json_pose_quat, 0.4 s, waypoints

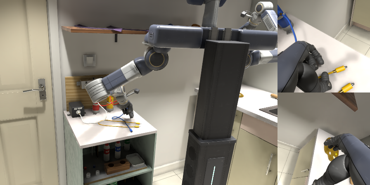R 373 -438 538, 0 0 -100, 100 0 0, 96, tips 15 -12 123, 21 106 124, 4 106 125, -13 107 122, -28 104 102. L 425 221 39, -26 -29 -92, -94 28 18, 9, tips 17 -29 106, 18 -64 108, 7 -44 74, -10 -40 66, -21 -39 60. Base. Camera -856 519 640, 92 -24 -31, -23 -97 6
{"right": {"position": [0.373, -0.438, 0.538], "rotation": [0.001, -0.707, -0.707, 0.000], "gripper": 0.096, "thumb": [0.015, -0.012, 0.123], "index": [0.021, 0.106, 0.124], "middle": [0.004, 0.106, 0.125], "ring": [-0.013, 0.107, 0.122], "little": [-0.028, 0.104, 0.102]}, "left": {"position": [0.425, 0.221, 0.039], "rotation": [0.198, 0.599, -0.775, 0.037], "gripper": 0.009, "thumb": [0.017, -0.029, 0.106], "index": [0.018, -0.064, 0.108], "middle": [0.007, -0.044, 0.074], "ring": [-0.010, -0.040, 0.066], "little": [-0.021, -0.039, 0.060]}, "base": [0.000, 0.000, 0.000]}

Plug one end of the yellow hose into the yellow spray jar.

{"left": {"position": [0.423, 0.226, 0.033], "rotation": [0.196, 0.560, -0.804, 0.031], "index": [0.017, -0.064, 0.107], "middle": [0.007, -0.043, 0.074]}}
